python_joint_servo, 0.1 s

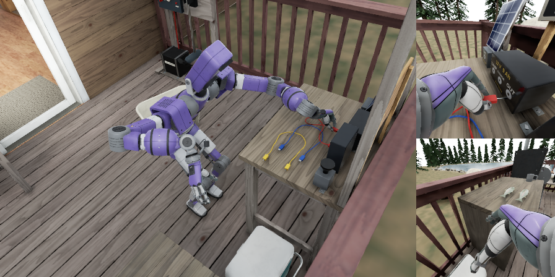R joints 50 111 -5 134 -117 72 -48, 481 -381 155, 54 20 -82, 34 -94 0, 96, tips 15 -12 123, 21 106 124, 4 106 125, -13 107 122. L joints 107 40 -63 79 25 -96 127, 710 339 52, 56 0 -83, -1 -100 0, 4, tips 14 -33 123, 16 -59 125, 7 -45 62, -10 -43 56. Torso joints 296. Base. Camera 1031 -914 1256, -49 49 -72, 78 62 -10
right.servo_j([0.866, 1.943, -0.087, 2.337, -2.041, 1.251, -0.835])
right.gripper.move(0.096)
right.move_thumb(0.015, -0.012, 0.123)
right.move_index(0.021, 0.106, 0.124)
right.move_middle(0.004, 0.106, 0.125)
right.move_ring(-0.013, 0.107, 0.122)
left.servo_j([1.876, 0.691, -1.098, 1.376, 0.429, -1.678, 2.222])
left.gripper.move(0.004)
left.move_thumb(0.014, -0.033, 0.123)
left.move_index(0.016, -0.059, 0.125)
left.move_middle(0.007, -0.045, 0.062)
left.move_ring(-0.010, -0.043, 0.056)
torso.move(0.296)
base.move(0.000, 0.000, 0.000)

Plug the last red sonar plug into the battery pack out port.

right.servo_j([0.865, 1.943, -0.088, 2.335, -2.041, 1.250, -0.836])
left.servo_j([1.881, 0.667, -1.098, 1.349, 0.415, -1.708, 2.247])
left.gripper.move(0.000)
left.move_thumb(0.020, -0.065, 0.108)
left.move_index(0.022, -0.026, 0.107)
